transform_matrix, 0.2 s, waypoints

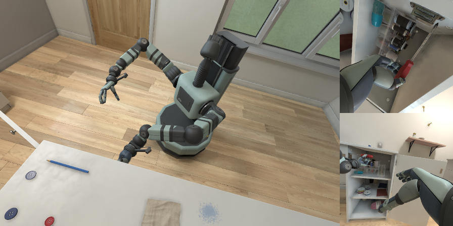R 550 -181 634, 11 79 -60, 88 20 43, 81, tips 13 -10 103, 18 89 104, 3 90 105, -11 90 102. L 705 211 686, 67 20 71, -60 -41 68, 17, tips 11 -24 104, 21 -53 105, 5 -54 105, -8 -32 49. Camera 716 444 1333, -46 -43 -78, -80 57 17
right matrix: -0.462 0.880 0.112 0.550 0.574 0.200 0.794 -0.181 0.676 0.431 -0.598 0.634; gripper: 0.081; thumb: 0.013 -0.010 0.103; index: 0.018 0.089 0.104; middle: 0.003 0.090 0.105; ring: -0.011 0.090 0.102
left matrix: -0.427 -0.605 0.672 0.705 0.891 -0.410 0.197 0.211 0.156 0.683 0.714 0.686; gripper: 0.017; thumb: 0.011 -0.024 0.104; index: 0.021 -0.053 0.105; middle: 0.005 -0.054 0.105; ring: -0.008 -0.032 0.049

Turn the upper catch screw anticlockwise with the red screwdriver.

right matrix: -0.462 0.879 0.113 0.550 0.575 0.201 0.793 -0.181 0.675 0.432 -0.598 0.634
left matrix: -0.427 -0.605 0.672 0.704 0.891 -0.410 0.197 0.211 0.156 0.683 0.714 0.686; gripper: 0.002; thumb: 0.015 -0.055 0.090; index: 0.018 -0.037 0.099; middle: 0.004 -0.037 0.097; ring: -0.008 -0.031 0.049
